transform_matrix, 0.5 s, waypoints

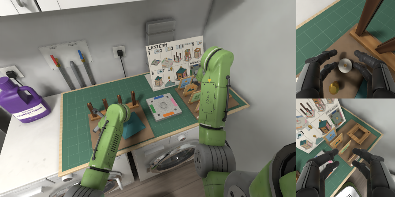R 567 -375 249, 47 -33 -82, -57 -82 0, 34, tips 18 -25 146, 18 25 147, -18 25 147, -18 -25 147. L 538 163 38, 33 47 -82, 82 -58 0, 42, tips 18 29 147, 18 -29 147, -18 -29 146, -18 29 146. Base. Camera 110 -14 713, 65 -11 -75, -17 -98 0
right matrix: 0.671 -0.571 0.473 0.567 -0.469 -0.821 -0.326 -0.375 0.574 -0.003 -0.819 0.249; gripper: 0.034; thumb: 0.018 -0.025 0.146; index: 0.018 0.025 0.147; middle: -0.018 0.025 0.147; ring: -0.018 -0.025 0.147
left matrix: 0.472 0.818 0.329 0.538 0.671 -0.575 0.467 0.163 0.571 0.000 -0.821 0.038; gripper: 0.042; thumb: 0.018 0.029 0.147; index: 0.018 -0.029 0.147; middle: -0.018 -0.029 0.146; ring: -0.018 0.029 0.146
base: 0.000 0.000 0.000

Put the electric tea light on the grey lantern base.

right matrix: 0.672 -0.571 0.473 0.567 -0.469 -0.821 -0.326 -0.374 0.574 -0.003 -0.819 0.249; index: 0.018 0.026 0.146; middle: -0.018 0.026 0.146
left gripper: 0.021; thumb: 0.018 0.017 0.145; index: 0.018 -0.016 0.145; middle: -0.018 -0.017 0.145; ring: -0.018 0.016 0.145
